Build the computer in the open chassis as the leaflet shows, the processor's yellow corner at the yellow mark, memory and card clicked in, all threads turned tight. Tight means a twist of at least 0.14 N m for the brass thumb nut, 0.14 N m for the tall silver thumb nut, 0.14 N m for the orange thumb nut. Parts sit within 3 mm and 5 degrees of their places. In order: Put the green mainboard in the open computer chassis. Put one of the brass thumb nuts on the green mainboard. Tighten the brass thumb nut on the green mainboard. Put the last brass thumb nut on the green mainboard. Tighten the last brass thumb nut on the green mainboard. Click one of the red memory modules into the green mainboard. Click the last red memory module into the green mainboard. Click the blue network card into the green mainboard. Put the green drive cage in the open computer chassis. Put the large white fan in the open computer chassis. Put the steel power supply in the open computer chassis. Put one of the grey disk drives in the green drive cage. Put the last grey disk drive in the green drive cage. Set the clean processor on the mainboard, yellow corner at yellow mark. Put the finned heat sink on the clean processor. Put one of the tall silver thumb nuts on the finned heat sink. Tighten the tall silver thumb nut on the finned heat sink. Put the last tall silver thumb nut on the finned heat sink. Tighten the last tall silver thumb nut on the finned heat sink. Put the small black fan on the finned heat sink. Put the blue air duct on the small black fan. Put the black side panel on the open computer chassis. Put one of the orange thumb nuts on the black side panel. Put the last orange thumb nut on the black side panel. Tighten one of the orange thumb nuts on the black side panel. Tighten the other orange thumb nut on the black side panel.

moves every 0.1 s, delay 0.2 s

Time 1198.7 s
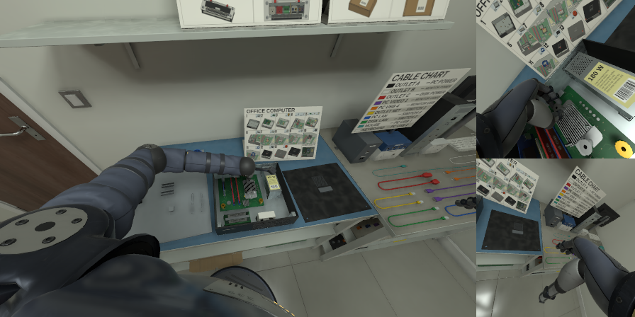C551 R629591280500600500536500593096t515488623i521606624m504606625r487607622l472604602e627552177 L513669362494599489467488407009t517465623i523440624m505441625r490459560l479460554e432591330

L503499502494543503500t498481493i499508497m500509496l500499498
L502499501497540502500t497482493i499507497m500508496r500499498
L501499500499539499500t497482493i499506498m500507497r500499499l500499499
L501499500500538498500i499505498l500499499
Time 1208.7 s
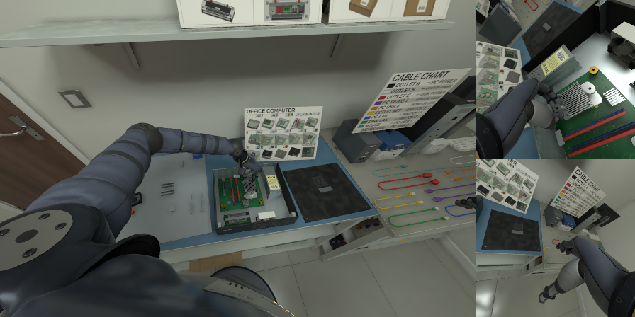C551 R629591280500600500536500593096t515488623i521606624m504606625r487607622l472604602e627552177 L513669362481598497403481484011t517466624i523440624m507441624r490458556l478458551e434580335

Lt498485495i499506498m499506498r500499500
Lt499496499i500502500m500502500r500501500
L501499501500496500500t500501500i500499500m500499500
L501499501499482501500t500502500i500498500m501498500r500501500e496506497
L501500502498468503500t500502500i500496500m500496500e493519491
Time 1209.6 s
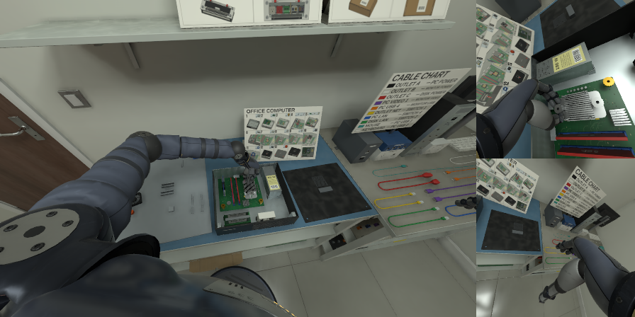C551 R629591280500600500536500593096t515488623i521606624m504606625r487607622l472604602e627552177 L513669362483598487422479441021t516471625i523436625m506436625r490458556l478458551e430591330

L499500498510450496500t500501500i500501500r500500501l500500501
L499500499508448498500i500499500m500499500r500501503l500501501
L498500502500444499500l500501501e534521493
L498501504494441499500m500497500l500500501
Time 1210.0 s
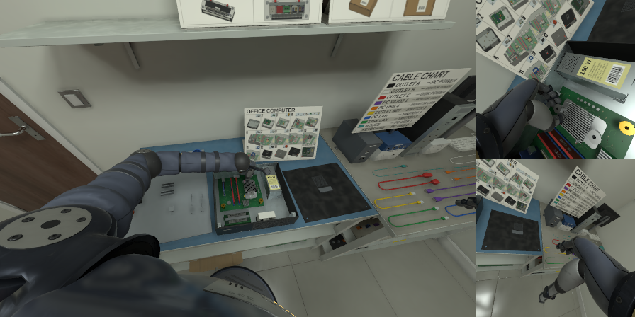C551 R629591280500600500536500593096t515488623i521606624m504606625r487607622l472604602e627552177 L513669362498600491481491402020t516471624i523437625m507437624r490458557l478458551e433602324

L496502504491440498500m499496500r500500501l500500501
L496503501492451497500l501500501e531509494
L498502499496475498500
L500500499499493500500m500501500r500500501l500500501
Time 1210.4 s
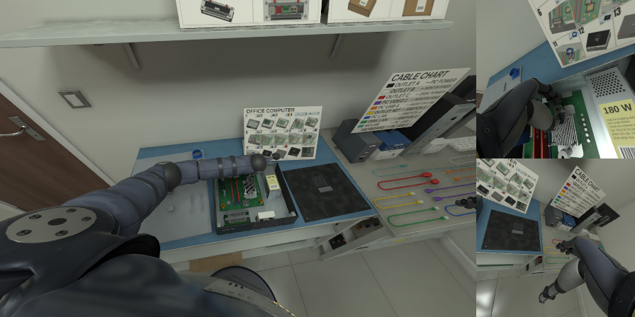C551 R629591280500600500536500593096t515488623i521606624m504606625r487607622l472604602e627552177 L513668363511599487561483422022t516472624i523436625m506434624r490459559l478459552e448608321

hold
Ll500501501
L500500500499500500500t499497501i501503501m500503501r500501506l501502506
L500500500499498500500m500503501
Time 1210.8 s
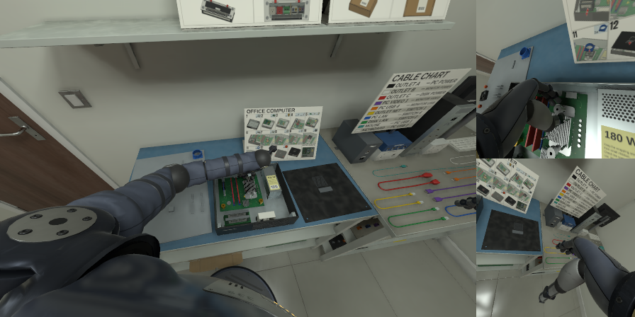C551 R629591280500600500536500593096t515488623i521606624m504606625r487607622l472604602e627552177 L513669363513598487570482431022t516472624i523436625m506434625r490459560l478459553e450608321

Lt499496500i500504500m500504500
Lt499499500i500501500m500501500
L500500500501511501500t500490497i499505498m500504498r500500499
L501500500504534503500t502479493i498510497m500509496r500500497l500500497
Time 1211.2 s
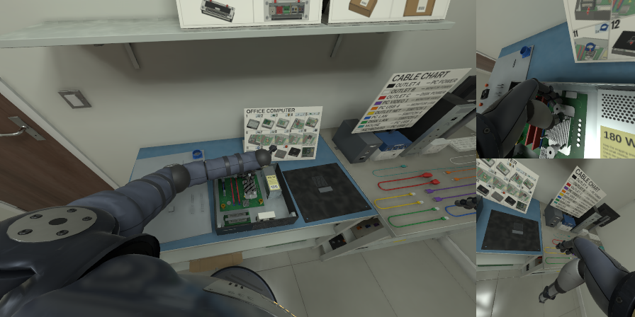C551 R629591280500600500536500593096t515488623i521606624m504606625r487607622l472604602e627552177 L513669363513598487571481433016t516470625i524439625m506438625r490460566l479461559e450608321

L501499500507552503500t501481494i498509497m500508497l501500497e466488508
L500499500509559502500t501480493i499509497m500508497r500500497
L500499500506559501500t501478491i499510496m499509496r500500497l501499498e460480507
L500500501497557501500t502476490m499510495l500500498
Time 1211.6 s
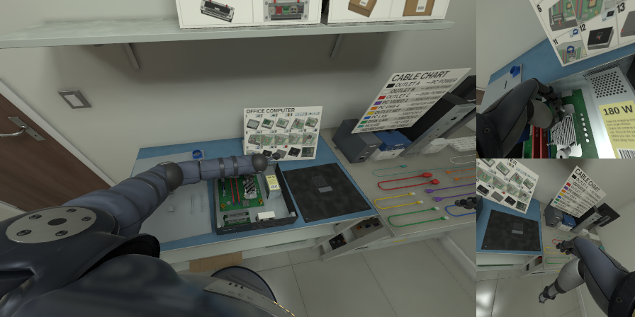C551 R629591280500600500536500593096t515488623i521606624m504606625r487607622l472604602e627552177 L513669363503599489526489404012t516467624i523442625m506440624r490460563l479461557e438604323

L500500502491555503500t501475490i498511496m499511495r500500497l500500498e481468515
L500499503492550504500t501473489i497512496m500513494r500500497l500500498
L501499503494545504500t499474489l500499498
L501499502496543502500t499476490i497510496m500511495r500499498l500499498
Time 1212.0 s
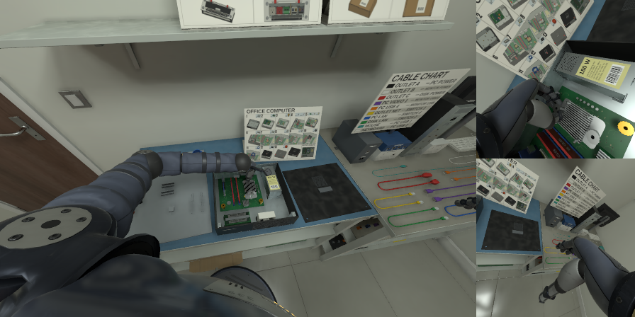C551 R629591280500600500536500593096t515488623i521606624m504606625r487607622l472604602e627552177 L513669362490599487447483417009t518465624i524443624m505440624r490460560l479460554e430593329

L500499501499543499500t497479492i498508497m500508497l500499498
L499499501501541497500t496483494i499506498m500506498r499499498
L500499502501529498500t496486495i499505498m500505498r499499499l500499499
L500499502500513499500t495488496i499505498m500505498
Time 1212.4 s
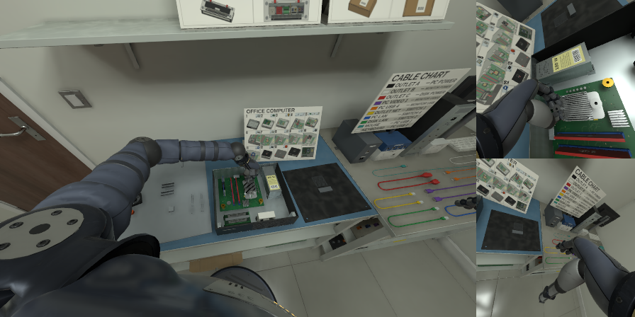C551 R629591280500600500536500593096t515488623i521606624m504606625r487607622l472604602e627552177 L513669362481598493408479466010t518466624i524443625m506441624r491459558l479459552e431588331

Lt493489496i499505498m500503498r500498499
Lt493488496m500503499
Lt494488496
Lt497495498i500502499m500502499r500501500
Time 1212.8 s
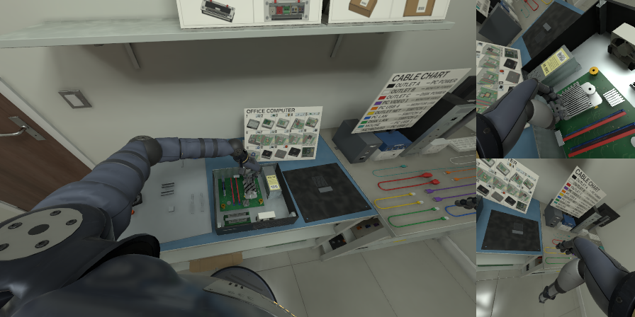C551 R629591280500600500536500593096t515488623i521606624m504606625r487607622l472604602e627552177 L513669362481598496403481483012t519467624i523441625m506440624r490457556l478458551e431588331

Lt501500500i500499500m500500499
L501500501500488501500t500502500i500498500m500498500e499506497
L501500502499469503500t500503500i500497500m500497500e497516492
L500500502500457502500t499503500i500496500m500496500e495526485
L499500501503451497500t500503500m500497500e492536476
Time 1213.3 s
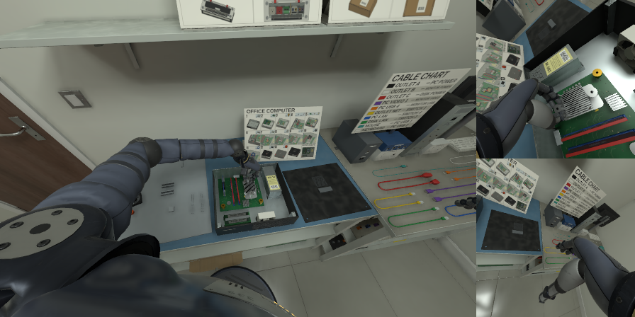C551 R629591280500600500536500593096t515488623i521606624m504606625r487607622l472604602e627552177 L513669362481598491410479463016t520470624i524439625m506439624r490458556l478458551e431591329

L497500500507449494500t499502500i500497500r500500502l500501501
L496500498511449494500t499501500m500499500
L499499499509449496500t497500500m500498501r500500504l500501503
L500500501501448499500r500501502l500500503
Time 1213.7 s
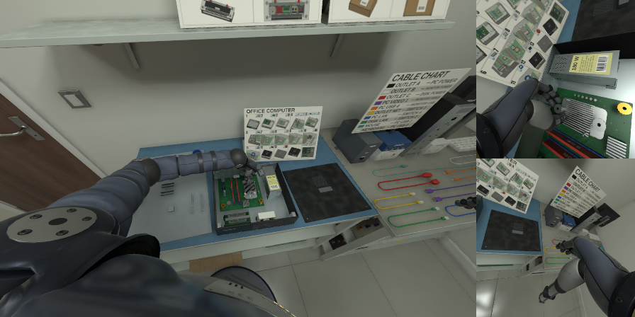C551 R629591280500600500536500593096t515488623i521606624m504606625r487607622l472604602e627552177 L513669362495599490457489410022t519472624i524435625m506436624r490459558l478459552e429605320

L499500503495457501500r500500502l500500503
L498502503496477502500m500496500r500500502
Lr500500502
hold
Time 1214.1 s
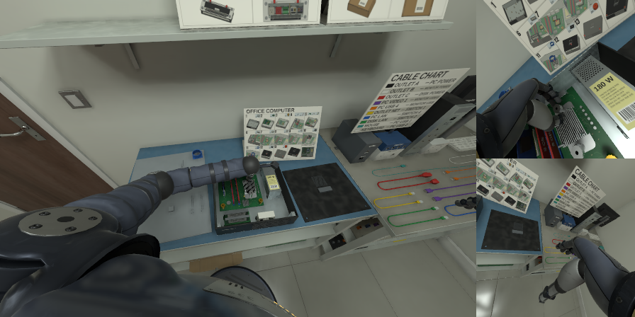C551 R629591280500600500536500593096t515488623i521606624m504606625r487607622l472604602e626552177 L513668363502599489513489401023t516472624i524435625m506436625r490459561l478459555e438612317

Lm499496500r500501501l501501501
L496502503498499500500t499495500i500504500m499499500r500501504l501502504
L496502504
L495503504t499495500
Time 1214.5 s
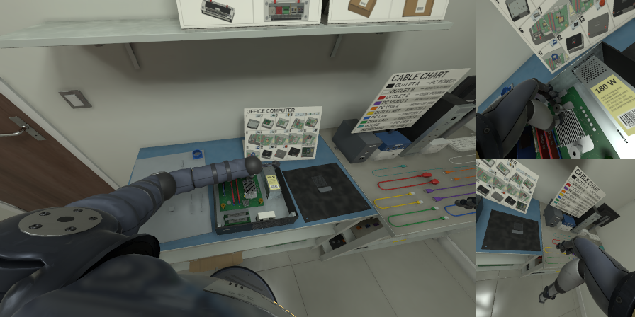C551 R629591280500600500536500593096t515488623i521606624m504606625r487607622l472604602e627552177 L514668362501599489514489402021t516472624i524435625m507436625r490460563l478461557e439612317

Lt500498499i499500500m500501500
L496503503499510500500t501486495i499505498m499506497r500499499l500499499
L498502502503530500500t503472487i498513495m499512494r500500497l501500497e475489505
L499501502502546500500t504462480i498518492m499515492l501500497
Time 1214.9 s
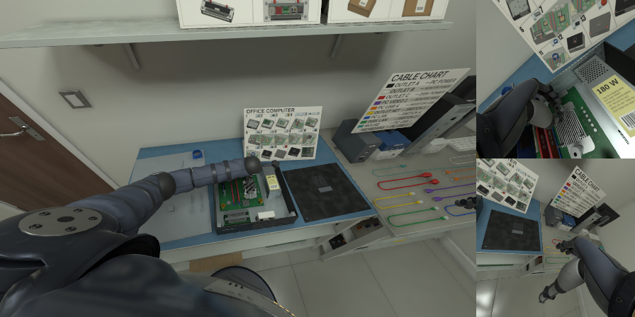C551 R629591280500600500536500593096t515488623i521606624m504606625r487607622l472604602e627552177 L513669363501599490509489401014t516467624i523438625m506440624r490460565l479461559e438612317

L500501503495551502500i498516493r500500497l501499497
L501501503491551504500t501464481i497516493r500500497l501500497
L502501503491550506500m501513494r500500497l500500498e500473520
R501501501 L503500502494549505500t498466483i497516494m501512495r500500497l500500498e507473520
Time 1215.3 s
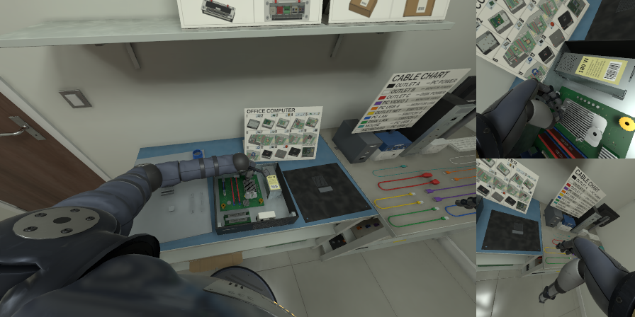C551 R629591280500600500536500593096t515488623i521606624m504606625r487607622l472604602e627552177 L513669363490599488443485419009t520465623i524441624m504442623r490460562l479460555e429603322

L502500500497548502500t497467483i498515494m501510495r500499497l500500498
L501500498499545498500t494470486i498513496m500507497l500499498
L500500499500531497500t492473488i497511496m500506497r500499498
L501501499500513498500t491476490m500505498l500499499
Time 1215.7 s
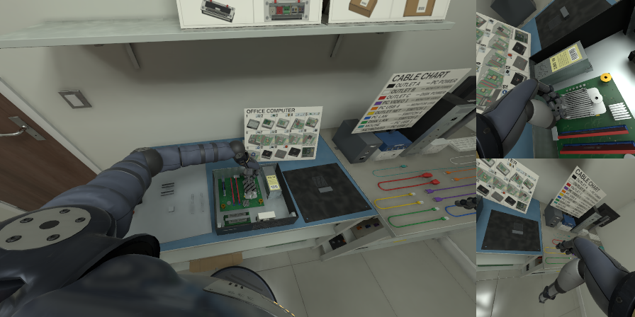C551 R629591279500600500536500593096t515488623i521606624m504606625r487607622l472604602e627552177 L513669363479598495406479475009t522465623i524440624m505442623r491459558l479460553e431595327

L501501500t490479491i498511496m501504498r499499499l500499499
Lt489480492i499511497m501503499r499499499
Lt492483494i499509498m501502499
R500500501 Lt496493498i499504499m500501500
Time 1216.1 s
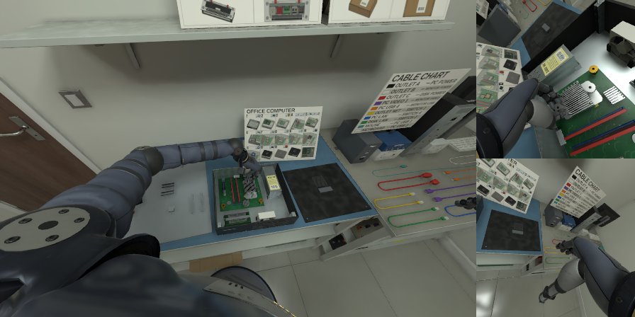C551 R629591280500600500536500593096t515488623i521606624m504606625r487607622l472604602e627552177 L513669363481598498403481485010t521465624i524439624m505443623r490458557l478459551e431595328

L500501500500499500500t500500499i499499500m500499500r501501501
L500501500499484502500t500501500i499498500m500498500e499511494
L500501501498464504500t500502500i500496500m500496500e500521487
L499501501500453501500t500503500i500496500m500496500
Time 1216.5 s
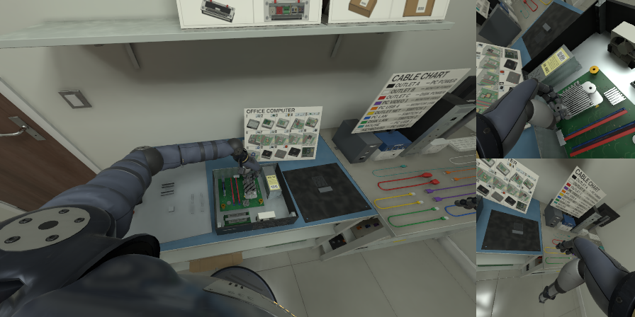C551 R629591280500600500536500593096t515488623i521606624m504606625r487607622l472604602e627552177 L513669363480598495405480476013t522467624i523438625m505442623r491459557l478459551e431597326

L498500501504450496500
L498499500508450494500t500501499i500500499
L498499499511449494500i500503499
L499499499507447496500t497502500i500501500m500498501r500501502l500500502
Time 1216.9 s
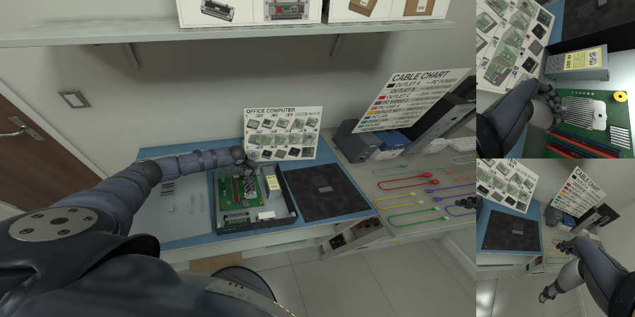C551 R629591280500600500536500593096t515488623i521606624m504606625r487607622l472604602e627552177 L513669363491599488444485419019t522470624i523434625m505438623r491459557l478459551e429606319

L499500502499447499500
L499500504496461501500m500496502l500500502
L498501504497482502500m500495501r499500501
L497501503499495501500l500501501
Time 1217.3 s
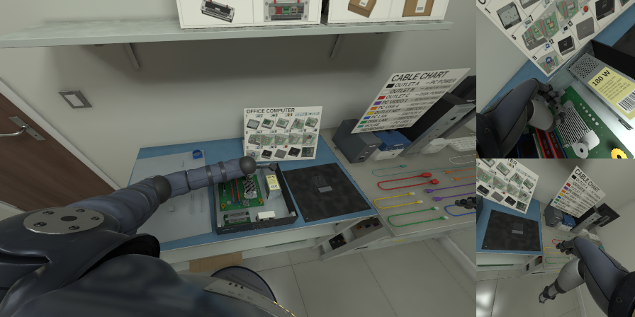C551 R629591280500600500536500593096t515488623i521606624m504606625r487607622l472604602e627552178 L513669363502599489510488401020t519472624i523435625m506438624r491460559l478459553e438615314

Lm499495500r500499501
Lt497501501i500498501m500495501r500500503l501501503
Lt496497501i500502501m500497501r500500506l501501506
L497501504i500503500
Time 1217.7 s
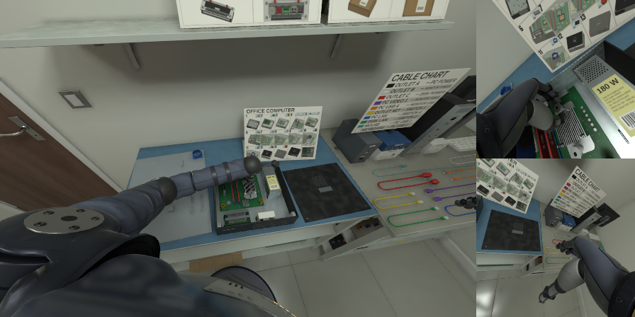C551 R629591280500600500536500593096t515488623i521606624m504606625r487607622l472604602e627552177 L513669362502599489514488402021t518472624i523435625m506438624r490460561l478460555e440615314

Lt499494500i500505500m500498501
Lt500495499i500502499m500501500
L498501503501514500500t502482494i499508497m500507497r500499498l500500498
L499501502504535500500t503469485i498514494m499513493r500500497
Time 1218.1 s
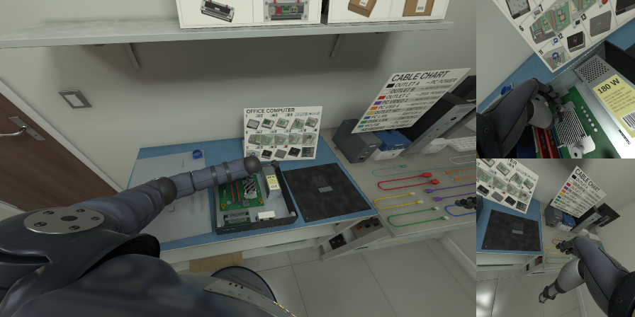C551 R629591280500600500536500593096t515488623i521606624m504606625r487607622l472604602e627552177 L513669363502599489515489402015t515469625i523438625m506439625r490460566l479461560e440615314

L499500502501549500500t504464482i498516494m499514493l501500497e467479512
L500500503494553502500t503464482i498517494r500500497l501500497
L502500504491552505500t501465482i497518493m500514493r500500497
L503500503492552506500t498466483r500500497l500500498
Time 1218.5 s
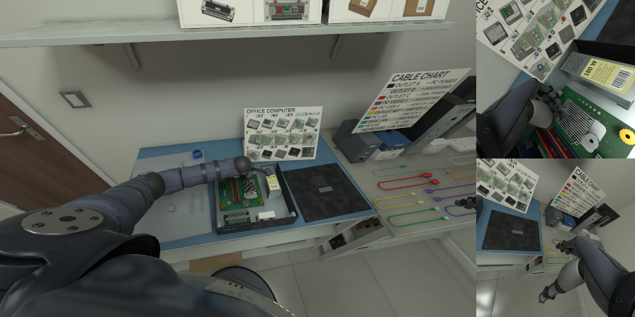C551 R629591280500600500536500593096t515488623i521606624m504606625r487607622l472604602e628552177 L513669363493599489455487412008t521465623i524440624m505443623r490460563l479461557e430608318

L503499501495551504500t493472487i496516494m501508496r500500497l500500498
R501500500 L502498499498550500500t489477489i498513495m501503498l500500498e505481515
L501498499500542497500t485483493i499510497m501499500r500499497l500499498
L501498499501523497500t484487495i499508498m501497501l500499498
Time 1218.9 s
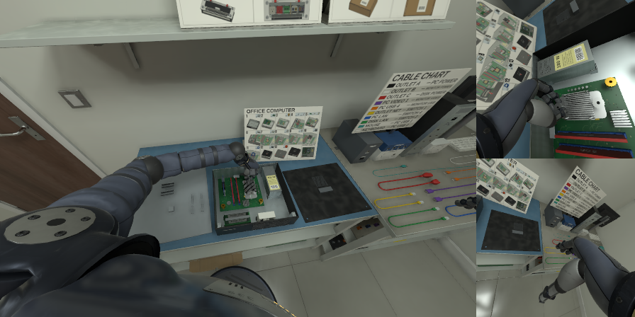C551 R629591279500600500536500593096t515488623i521606624m504606625r487607622l472604602e627552177 L513669363479598493408478467006t526463623i523438625m505447622r490460559l479461554e431599325

Lt484490496i499508498m501496502l500499498
L501499500t485491497i499507498m501495502r499499499
Lt486492497l500499499
Lt493495499i499505499m501497501r500499500
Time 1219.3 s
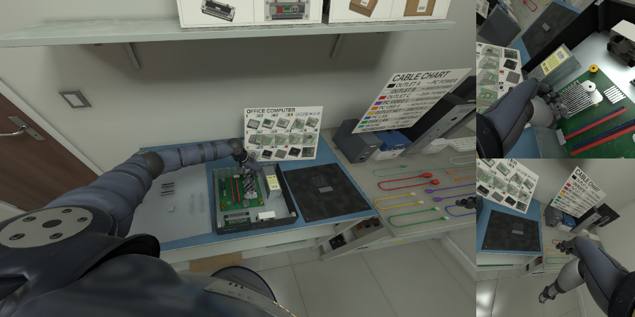C551 R629591280500600500536500593096t515488623i521606624m504606625r487607622l472604602e627552177 L513669363481598498403481485008t524464623i524437625m505446623r490459557l479459552e431598326

Lt499499500i500501500m500499500r501500500l500500501
L500499499t500501500i500498500l500501501
L500499499t499502499i500497500m500498500r500501500
L500498499t499503499i500496500m500496500
L501496499t499504500i500496500m500495500
L501493499t499503500i500498500m500495500
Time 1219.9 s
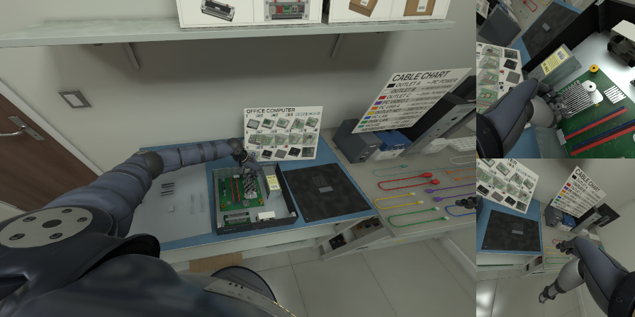C551 R629591279500600500536500593096t515488623i521606624m504606625r487607622l472604602e627552177 L513669363481598498403481485012t526467623i524434626m505445623r491459557l478460552e431598326

L500490500i500501500
L499488500t496502501m500496501r500500502l501500502
L499488500t494502501m501496502r500499505l501501504
L499491500t493502501m501496502r500501506l500501503
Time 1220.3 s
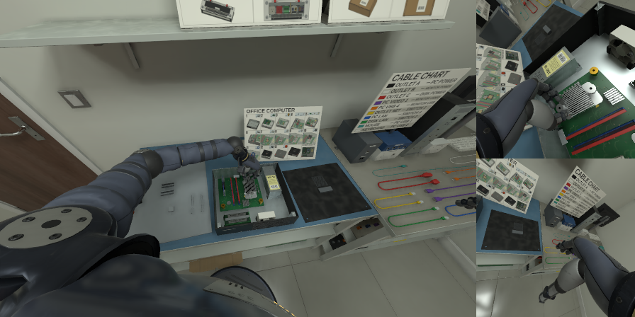C551 R629591280500600500536500593096t515488623i521606624m504606625r487607622l472604602e627552177 L513665363481598498403481485019t525470623i524432626m505439623r490459557l478460552e430596327

Lt495501500m501497501r500501503
L500499500t496501500r499500502l500500502
Lr500500502
Lr500500502
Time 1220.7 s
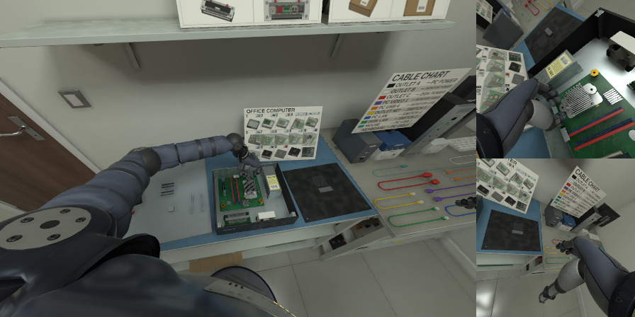C551 R629591280500600500536500593096t515488623i521606624m504606625r487607622l472604602e627552177 L513662363481598498403481485023t517472624i524433626m506435625r491460562l478461556e429595327

Lr500500502l500500502
Lr500500502e503511494
Le505521488
Ll501500501e507525485
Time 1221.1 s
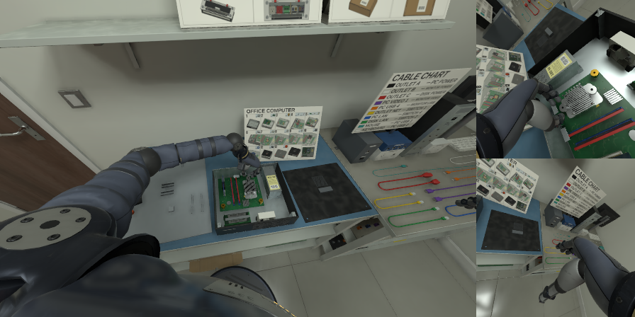C551 R629591280500600500536500593096t515488623i521606624m504606625r487607622l472604602e627552177 L513662363481598498403481485024t515473624i524433626m506434625r490460565l478461559e430597326

Le509524485
L500500500500500501500e511523484
Le513523484
Le514522483
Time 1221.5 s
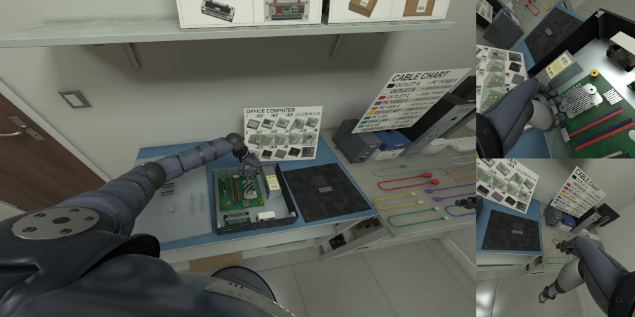C551 R629591280500600500536500593096t515488623i521606624m504606625r487607622l472604602e627552177 L513662363481598497403481485024t515473624i524433626m506434625r490460566l479461559e433608319

Le516521482
Le518520482
Le520519482
Le521517482
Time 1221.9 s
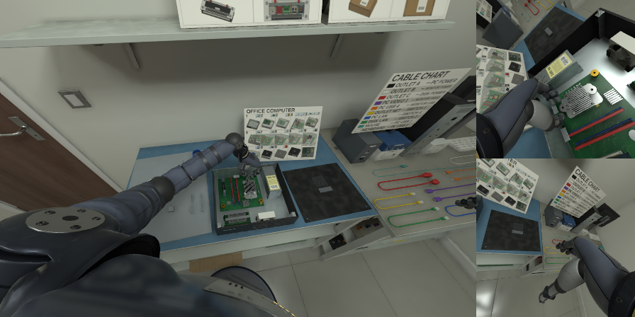C551 R629591280500600500536500593096t515488623i521606624m504606625r487607622l472604602e627552177 L513662363481598497403480485024t515473624i524433626m506434625r490460566l479461559e440617311

Le516511487
hold
hold
L499497500t500503500i500498500m500497500
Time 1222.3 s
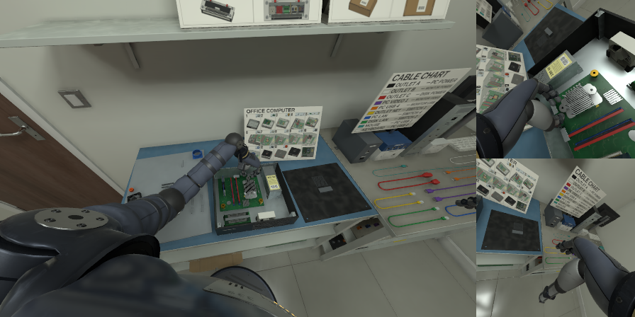C551 R629591280500600500536500593096t515488623i521606624m504606625r487607622l472604602e627552177 L513662363480598497403480485024t515473624i524433626m506434625r490460566l479461559e446622306

L499494500t500511500i500489500m500489500
L495490499t500519500i500481500m500481500
L488487498500499499500t500519500i500481500m500481500
L476486496500498499500
